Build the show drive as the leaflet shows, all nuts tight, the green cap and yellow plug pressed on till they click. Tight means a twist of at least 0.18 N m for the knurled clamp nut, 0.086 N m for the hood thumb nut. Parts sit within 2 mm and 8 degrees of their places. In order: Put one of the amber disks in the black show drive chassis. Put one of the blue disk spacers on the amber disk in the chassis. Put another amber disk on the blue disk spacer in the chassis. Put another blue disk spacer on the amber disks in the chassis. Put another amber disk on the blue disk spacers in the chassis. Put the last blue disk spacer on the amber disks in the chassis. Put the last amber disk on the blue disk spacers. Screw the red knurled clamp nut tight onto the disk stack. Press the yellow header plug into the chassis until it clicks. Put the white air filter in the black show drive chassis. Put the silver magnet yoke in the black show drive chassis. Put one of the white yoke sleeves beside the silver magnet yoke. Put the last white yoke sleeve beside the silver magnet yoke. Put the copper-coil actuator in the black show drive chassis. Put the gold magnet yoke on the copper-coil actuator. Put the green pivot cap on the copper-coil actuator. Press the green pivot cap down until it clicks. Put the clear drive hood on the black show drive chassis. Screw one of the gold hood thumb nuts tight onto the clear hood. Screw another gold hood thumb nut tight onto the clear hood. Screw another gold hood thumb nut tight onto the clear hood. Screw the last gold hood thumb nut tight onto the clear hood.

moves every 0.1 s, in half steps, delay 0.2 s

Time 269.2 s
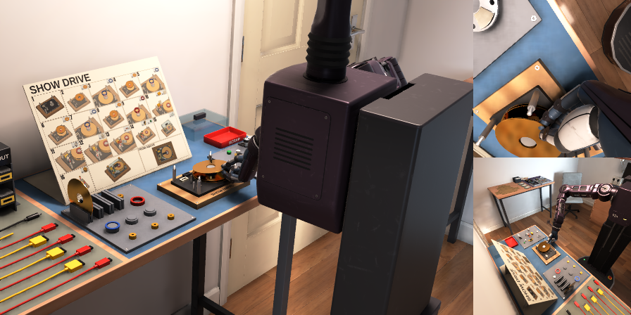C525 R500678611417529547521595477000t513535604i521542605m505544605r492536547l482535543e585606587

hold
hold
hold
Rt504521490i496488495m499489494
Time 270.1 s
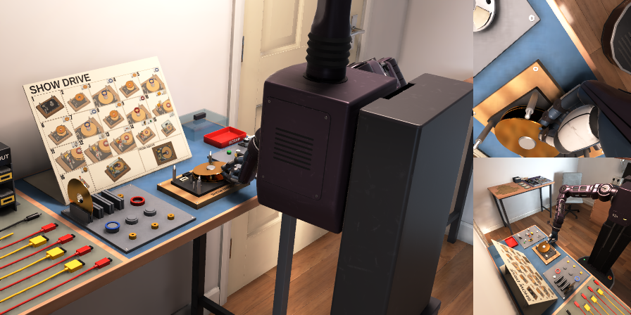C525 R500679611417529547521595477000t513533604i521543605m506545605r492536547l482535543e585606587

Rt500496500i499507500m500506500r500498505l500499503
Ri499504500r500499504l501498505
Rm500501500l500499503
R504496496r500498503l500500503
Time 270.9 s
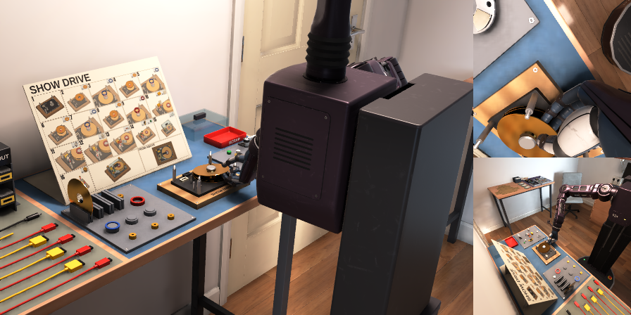C525 R501678611417529547521595477012t513527604i520552605m505552605r492533553l482533548e586606586

R518470486
R514458490r500501501l501499501
R510454492
R504468494
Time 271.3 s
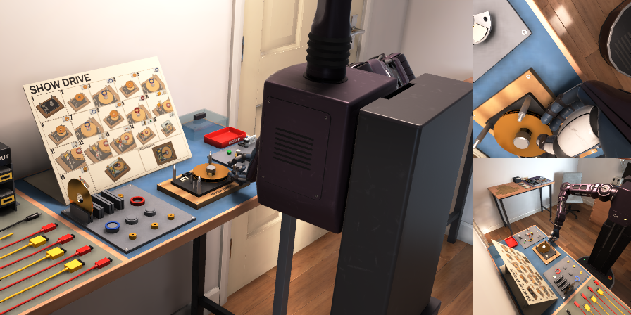C525 R506674608417529547521595477012t513527604i520552605m505552605r492533555l482533549e591601584

hold
hold
hold
hold
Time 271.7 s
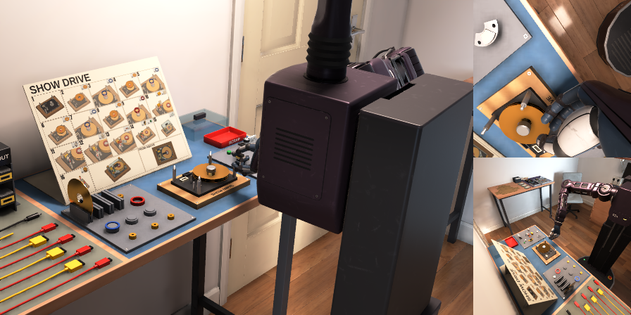C525 R507668607417529547521595477012t513527604i520552605m505552605r492534555l482532550e593599584

R500500498
Rt500496502i500505502m500497498
Rt499485503i498518503m499488488
Rt499472501i495529501m499483472
Rt500469498i496530497m500490466
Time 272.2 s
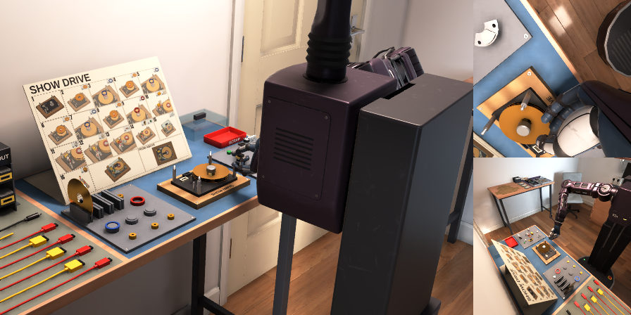C525 R507669607417529547521595477018t513522606i520559607m505547601r492534555l482532550e593599584

Rt501476496i495520495m501498473
Ri496509497m501501485
hold
hold
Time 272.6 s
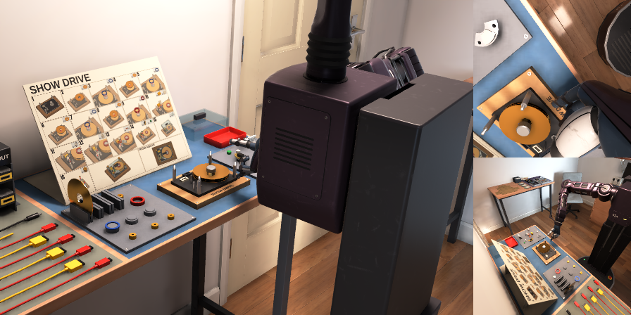C525 R507669608417529547521595477056t513493604i515586605m505537567r492534555l482532550e593599584

Rm500500499
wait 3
R474500480488510496500t500508501i500492501
R446500458474524490500t500513497i500488497
R416502436460536484500t499516489i500489493e412538534
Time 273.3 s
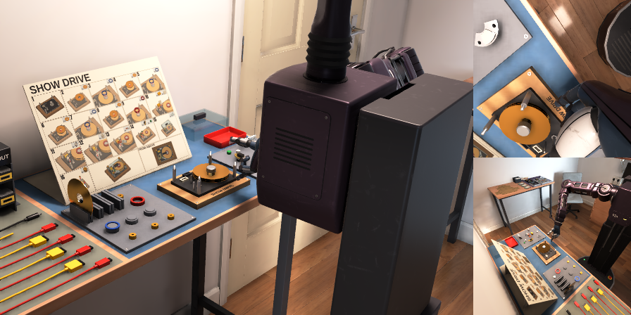C525 R507669608417529547521595477061t513489603i513589604m505537563r492534555l482532550e593599584

R400502424452542480500t499513487i500488487
R390502416448548478500t500509491i500491491
R390504416446550478500t500504500i500495499m500500499r500500499
R390504418446548478500t500501499i500498498m500500499r499500500
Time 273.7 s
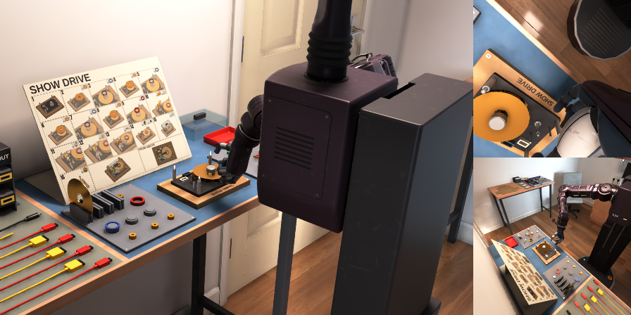C525 R493670597432549554522584451035t513507595i513573597m505537563r492534555l482532550e577606589

R392502420446548478500t500503499i500497498r500500499
R392504420448548478500t501511497i502490496m500500498r500500498l500500498e366522480
R392504420448548480500t500501498i500500499m500500501r500500501l500501500e372510472
R394506420448548480500t500498499r500500501l500500501e380508462
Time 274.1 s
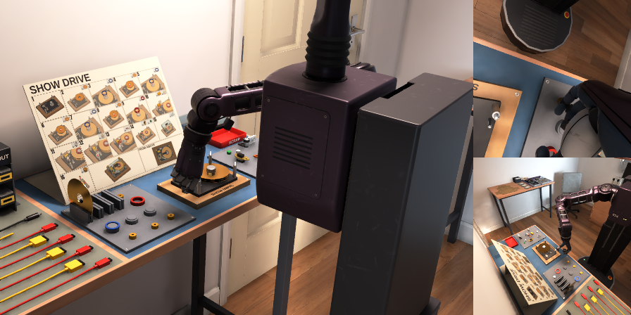C525 R472672580460578548510556418028t513511592i513566592m505537562r491534555l482532550e548614590

R394504422446548480500l500500501e390514450
R398506424448548480500
R406508432452544482500
R432518448466532488500
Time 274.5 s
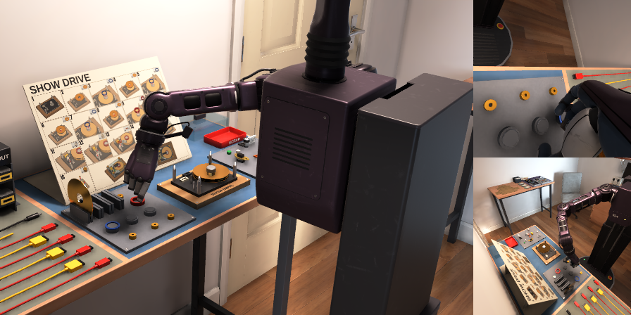C525 R451673564486596525485523404026t513513591i513566591m505537563r492534555l482533550e523617583

R460524470480518494500
R484520488492508498500
hold
hold
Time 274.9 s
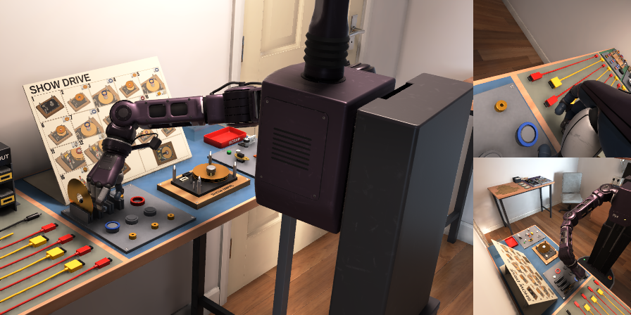C525 R437676552500600501464501407026t513512591i513566591m505537563r492534555l482533550e508621571

hold
hold
hold
hold
hold
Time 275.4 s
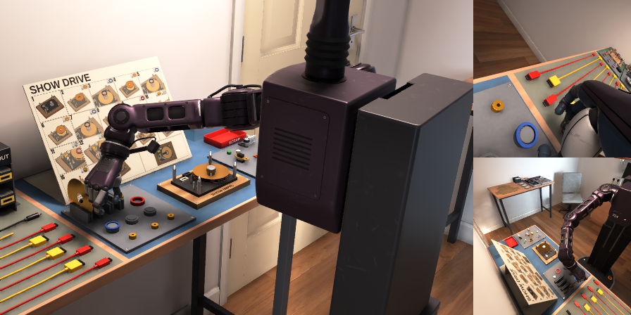C525 R436678552500600500463500407026t513512591i513566591m505537563r492534555l482533550e507622570

R508518494
R514536492
R516542492
R510532494
R504528496
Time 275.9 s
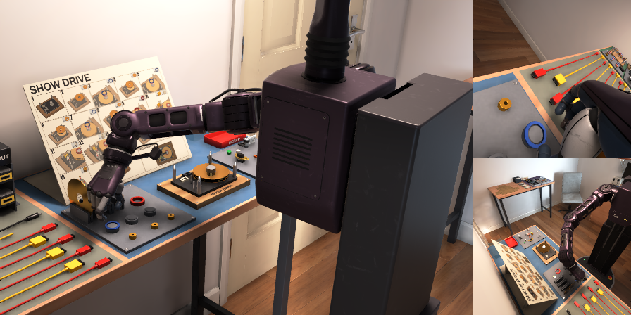C525 R438683552500600500463500407027t513512591i513566591m505537563r492534555l482533550e508625569

R500524496
R500516498
hold
hold
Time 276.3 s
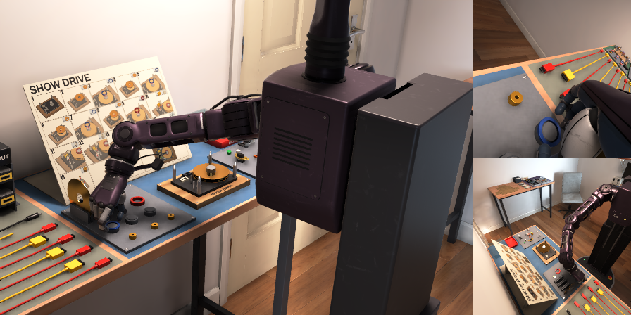C525 R439688551500600500463500407027t513512591i513566591m505537563r492534555l482533550e508627568

hold
Rt501505500i501495500
hold
Ri501495500
Ri500495500
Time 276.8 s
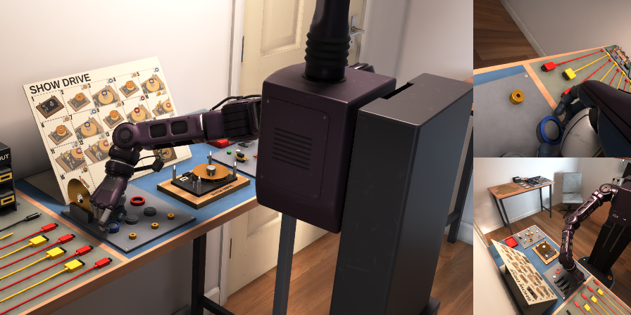C525 R439688551500600500463500407023t513514591i514564592m505537563r492534555l482533550e508627568

Ri500495500
Rt500501500i500495500
Rt500499500i500499500
Rt500501499i500498499m500500498r500500498l500500498
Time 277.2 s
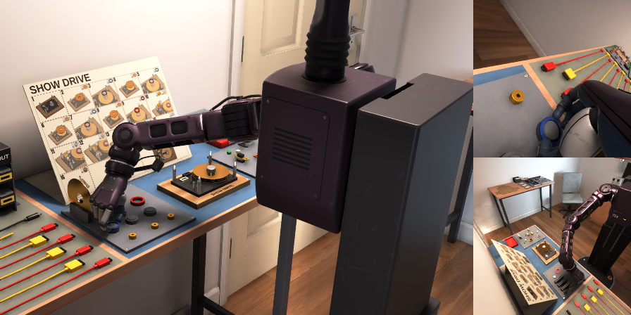C525 R439688552500600500463500407018t514517591i514558592m505537563r492534555l482533550e508627568

Rm500500497l501500498
Rt500504499i501496499r500500497l501500498
Rm500500497l501500498
Rr500500498
Rm500500497r500501498
R500498496t500502499l500501499
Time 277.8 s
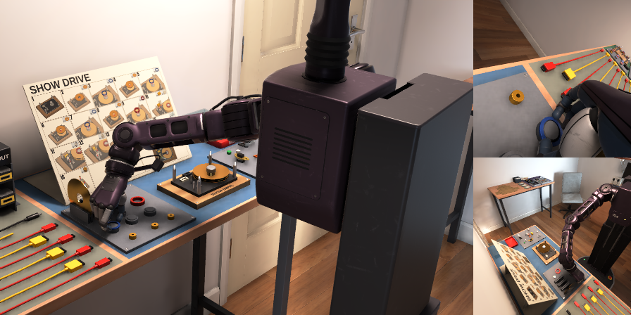C525 R439688552500600500463500407017t514518591i514559592m505537558r492534552l483533547e508627568

R500494496
R500486498
R500482498
R500482498
R500488496
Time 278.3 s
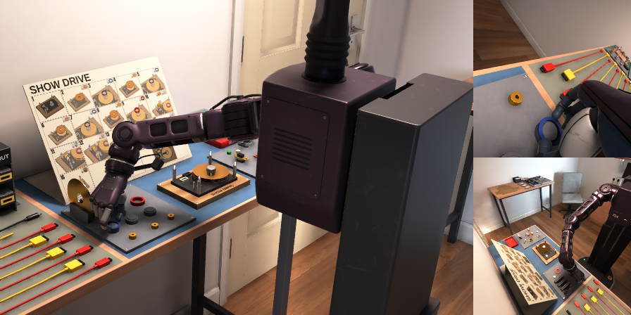C525 R439686552500600500463500407017t514518591i514559592m505537557r492534551l482534546e509627569

hold
hold
hold
hold
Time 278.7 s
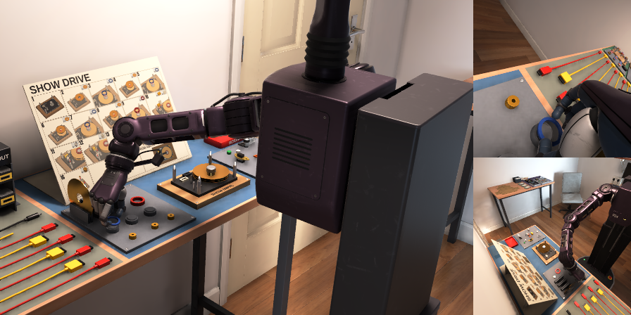C525 R439685551500600500463500407017t514518591i514559592m505537556r492534551l482534546e509626569

hold
hold
R500498496
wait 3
R502480498
R504460500500502500500e510476522
R512444514500506500500e524472534
R528444530498512500500e540474544
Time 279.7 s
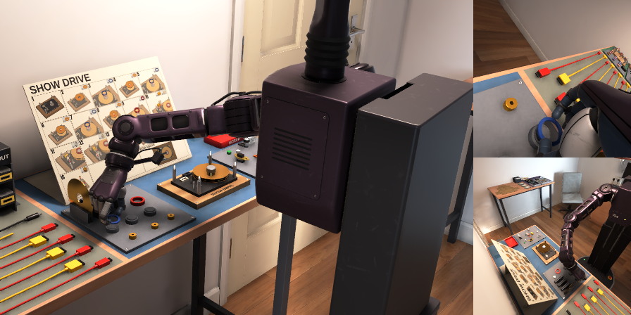C525 R439681551500600500463500407017t514518591i514559592m505537556r492534551l482534546e510624571

R546460556496520498500
R562484574494526496500
R570498586494530496500
R572500584496530498500
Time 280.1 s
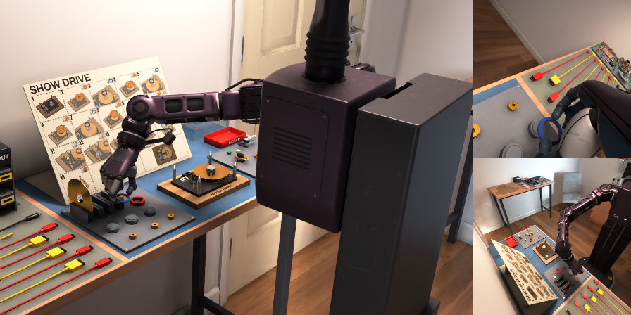C525 R445673560500600498454499411017t514518591i514559592m505537556r492534551l482534546e517621578

R570498586496530496500
R570500584496530496500
R570500586496530496500e570486522
R570500584496530498500e568486518
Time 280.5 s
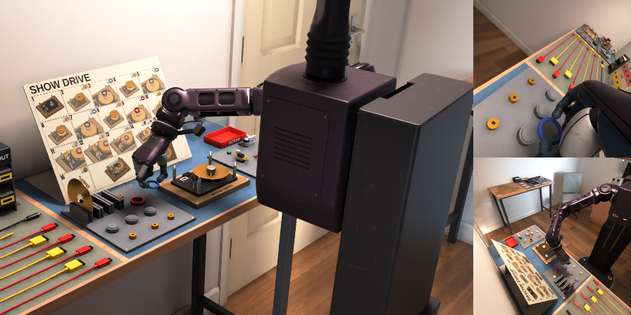C525 R461673579502600494434497425017t514518591i514559592m505537556r492534551l482534546e537620587

R568498584496530498500e560486514
R570500584496530496500
R570500586496530496500
R568500582494528496500
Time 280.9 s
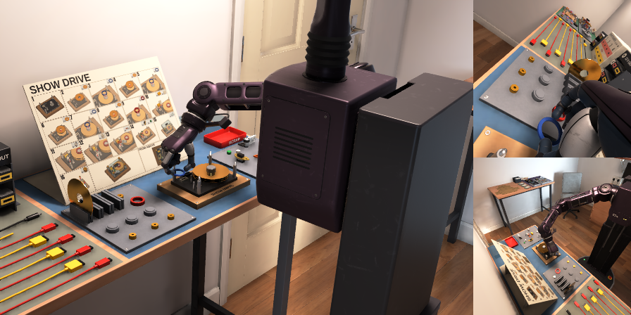C525 R474673595502600491421496439017t514518591i514559592m505537556r492534551l482534546e547618589

R564500580496528498500
R558504568496524498500
R538516544498516498500
R518528520500508498500
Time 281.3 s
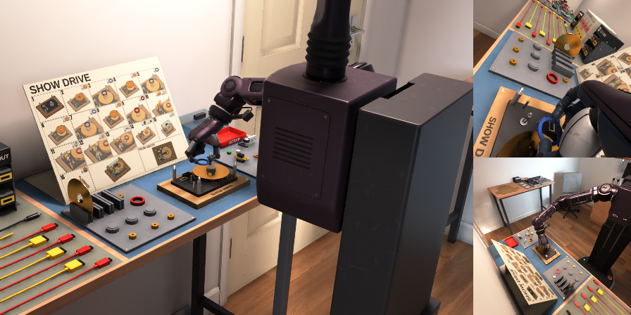C525 R487674612502599487410496456017t514518591i514559592m505537556r492534551l482534546e556617590

R504524504
hold
hold
hold
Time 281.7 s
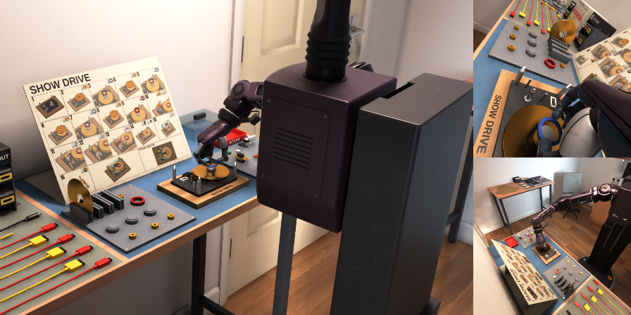C525 R491678616502599486408496461017t514518591i514559592m505537556r492534551l482534546e556618590

R500504498
R498510498498500500500
R498514498
R498510496
R500506498
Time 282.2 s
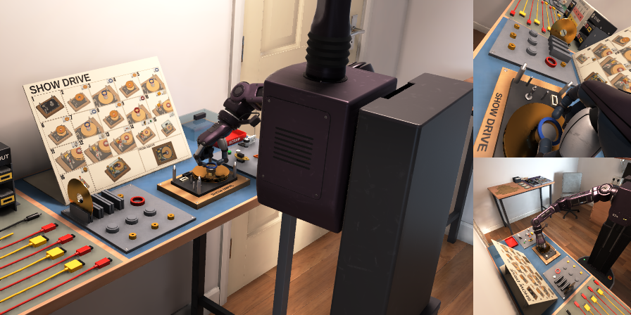C525 R491679616502599485408496461017t514518591i514559592m505537556r492534551l482534546e555619589

hold
hold
hold
R500498496
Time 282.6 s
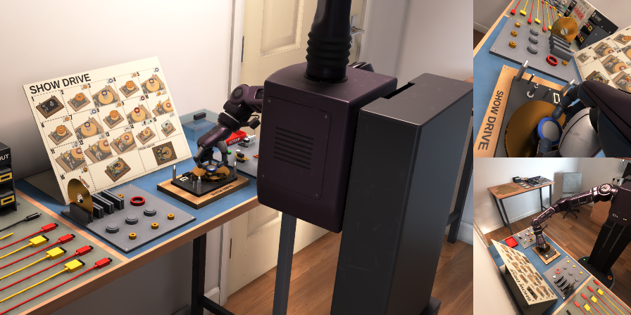C525 R491681617502599485408496461017t514518591i515558592m505537556r492534551l482534546e554620589

hold
hold
R500504498
R500508498
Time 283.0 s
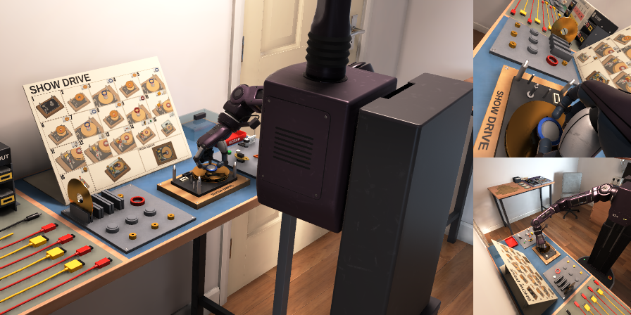C525 R491681616502599485408496461017t514518591i514558592m505537556r492534551l482534546e554620589

hold
hold
hold
Rt500501499i500496498
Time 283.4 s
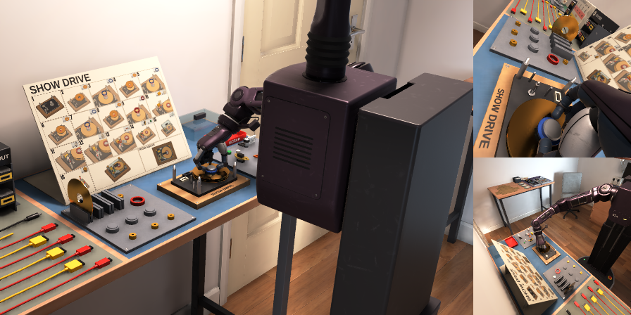C525 R491682617502599485408496461017t514518591i514559592m505537556r492534551l482534546e554620589

Rt500501500i500499500
Rt500499500i500501500
Rt499497500i500504500
Rt499494500i499506500
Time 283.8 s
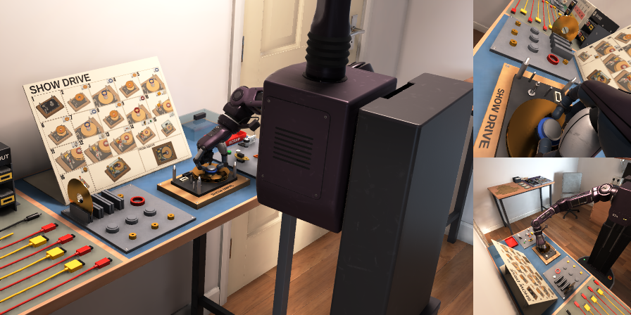C525 R491682617502599485408496461017t514518591i514559592m505537556r492534551l482534546e554620589

Rt499497500i499506500m500500503r500500502l500500501
Rm500500504r500499502
Ri500501499m500500504r500499503l500500501
Rm500500503l500500501
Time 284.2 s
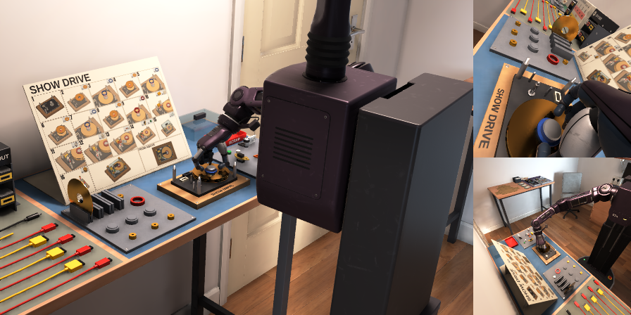C525 R491682617502599485408496461025t513513591i513565592m505537558r492534552l482534546e554620589

Rr500500502l500500501
Rl500500501
Rm500500501r500500501l500500501
Rr500500501l500500501
Rl500500501
R500492496l501499502
R500478496
R500466498
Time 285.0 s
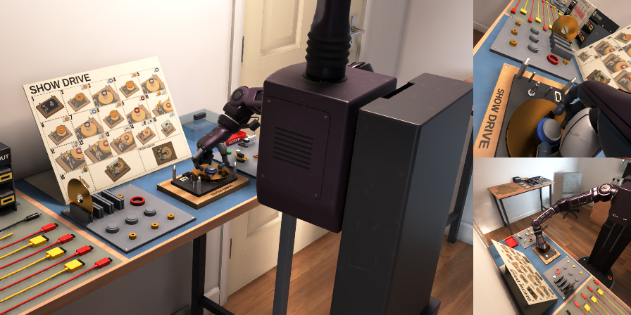C525 R491682617502599485408496461024t513514591i514565591m505537562r492534555l482534549e554620589

R500460498e514476508
R500468498
R500482498
hold
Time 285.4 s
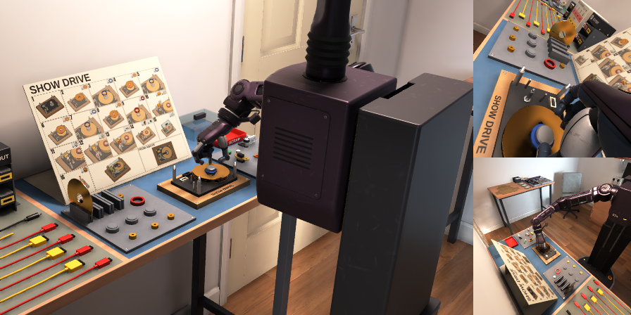C525 R491677616502599485408496461024t513514591i514565591m505537562r492533555l483533550e556618590

hold
hold
Rt500499503i500503505m500500504
Rt501493510i501510512m499504519
Rt501484512i503518512m499521535
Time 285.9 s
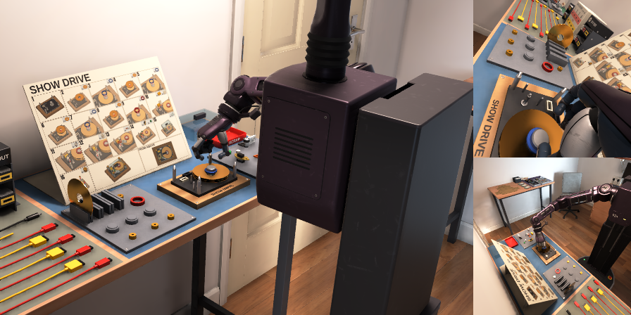C525 R491674617502599485408496461024t513514591i514565592m505537563r492533555l483533550e556616590

Rt500480509i505518507m500541536
Rt499484503i505510502m501543523
Ri504506500m501532507
Rt499496499m501518500
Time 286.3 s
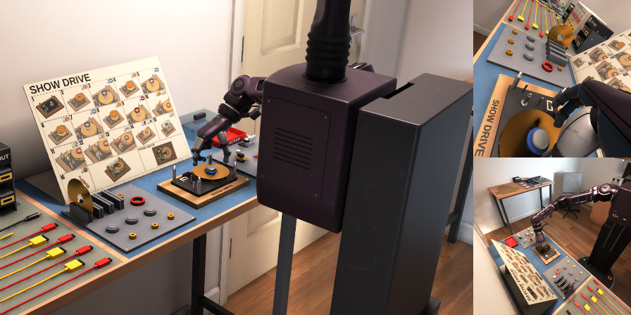C525 R491674616502599485408496461067t514496604i517586605m504564603r492533555l483533550e556616590

hold
hold
Rm500501500
hold
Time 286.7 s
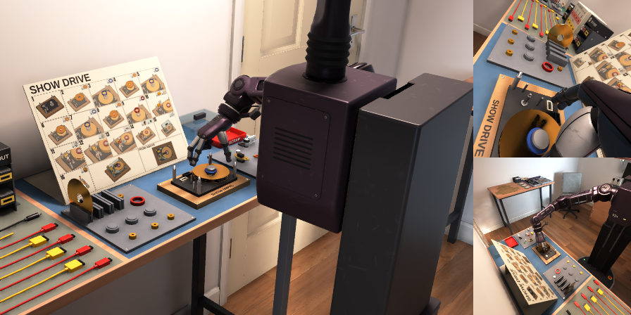C525 R491674616502599485408496461081t513490603i520589604m506590605r492533555l483533550e556616590

R494492492502500500500t500514501i500488501m500489500
R482478480504498502500t500516501i500485501m500487500
R462468464508494504500t500514500i500487500m500488500
R438468444512488506500t500512500i500489500m500488500
R422474428514486508500t500514500i500487500m500488500
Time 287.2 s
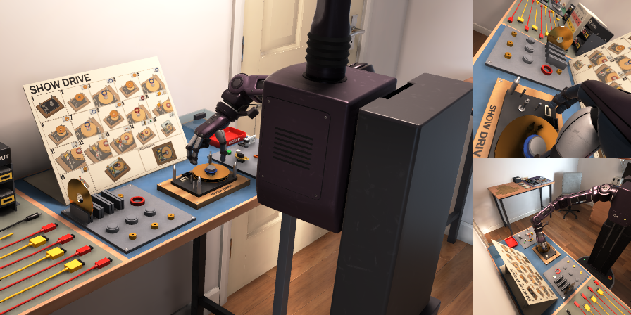C525 R488672614501599487409496460062t513503604i520577605m505579605r492533555l483533550e557616590

R414478422514484510500t500515500i500488500m500488500
R412478420516484510500t500512500i500488500m500488500e462498500
R414480422516484510500t500509500i500490500m500488500e454494500
R414478420516484510500t500502500i500495500m500495500
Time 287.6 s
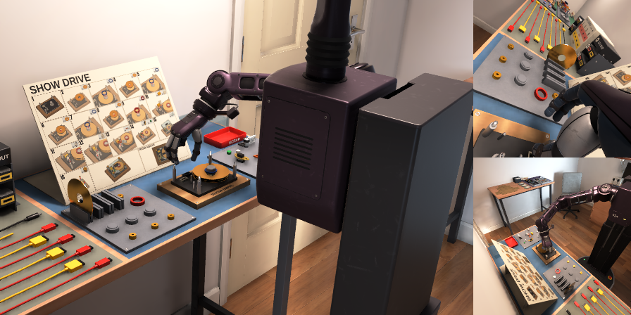C525 R473667601496600496413495450032t513518604i520562605m505565605r492533555l483533550e554615591

R414478420516484510500t500503500i500496500m500495500
R414478420516484510500t500502499m500499499l500500499
R414478422516484512500t500501500m500498500
R414478422516484512500t500502500i500498500m500498500
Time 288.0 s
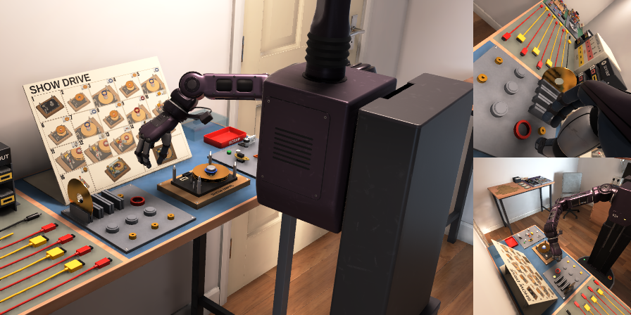C525 R455663586490599507420496441019t513524604i520555605m505556605r492533555l483533550e544614590

R414478422516484510500t500500501i500500499m500499501
R416480422516484510500i500501500m500499500l500500501e418492472
R418480424516486510500i500501500e422490468
R428486434514488510500e434492468
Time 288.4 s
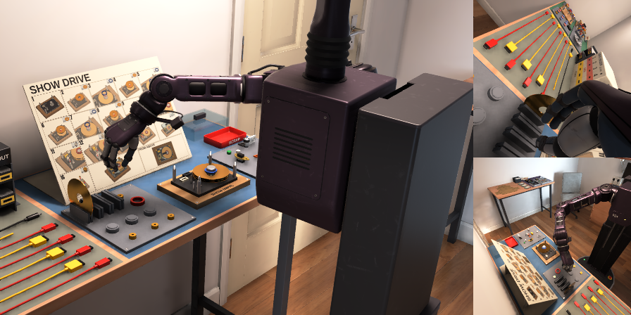C525 R435658569480597517428498430016t513525605i520553605m505554605r492533555l482533550e525614585

R450502452510490506500
R474512474506494504500
R492512490
hold
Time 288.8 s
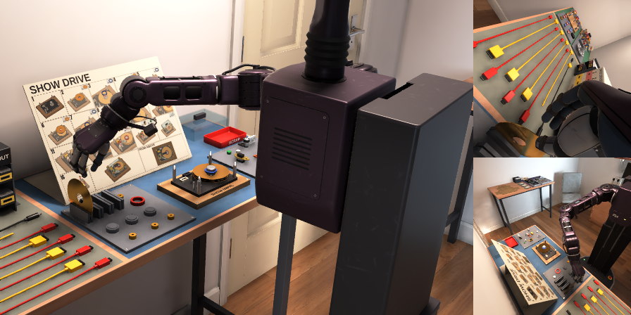C525 R424658559475594523433500426016t513525605i520554605m505554605r492533555l482533550e514614579

hold
hold
R496512500
R492524504
R492528506
